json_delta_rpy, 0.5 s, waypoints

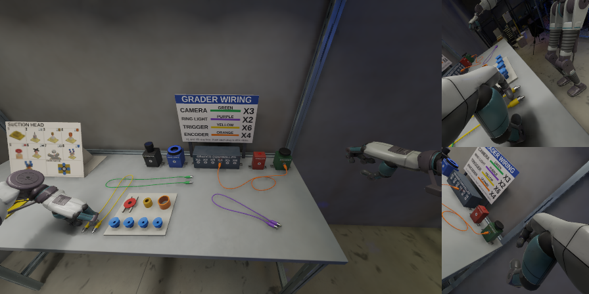R 627 -502 1102, 41 -1 -91, 81 46 36, 16, tips 24 32 133, 25 84 135, 8 54 92. L 479 563 883, -2 -14 -99, 3 99 -14, 23, tips 24 -28 133, 25 -88 135, 9 -54 93. Base. Camera 187 3 1491, 82 3 -57, 4 -100 0

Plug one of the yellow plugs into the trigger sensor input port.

{"right": {"position": {"x": 0.5, "y": 0.3, "z": 0.1}, "thumb": {"thumb_x": 0.2, "thumb_y": 0.1, "thumb_z": -0.4}, "index": {"index_x": 0.4, "index_y": 0.0, "index_z": 0.1}, "middle": {"middle_x": 0.0, "middle_y": 0.0, "middle_z": 0.1}}, "left": {"position": {"x": 0.9, "y": 6.0, "z": -0.7}, "rotation": {"roll": 0.3, "pitch": 0.1, "yaw": 0.0}, "grip": 0.15, "thumb": {"thumb_x": 0.1, "thumb_y": -4.8, "thumb_z": 0.3}, "index": {"index_x": 0.0, "index_y": 5.0, "index_z": 0.0}, "middle": {"middle_x": 0.0, "middle_y": 0.0, "middle_z": -0.1}}}
